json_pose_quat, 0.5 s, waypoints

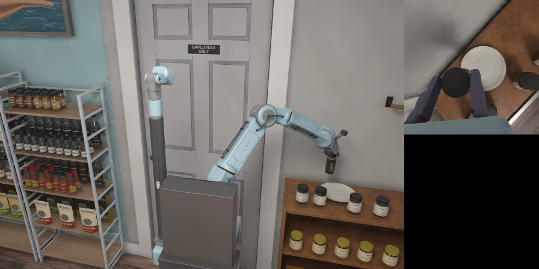R 497 -536 251, 57 -44 -70, -62 -79 0, 46. Base. Camera -1083 -261 968, 89 24 -38, 25 -97 -1
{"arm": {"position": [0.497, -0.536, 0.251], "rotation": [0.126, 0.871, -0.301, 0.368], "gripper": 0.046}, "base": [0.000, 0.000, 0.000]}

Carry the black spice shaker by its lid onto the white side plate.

{"arm": {"position": [0.509, -0.589, 0.159], "rotation": [0.131, 0.863, -0.319, 0.368], "gripper": 0.037}}
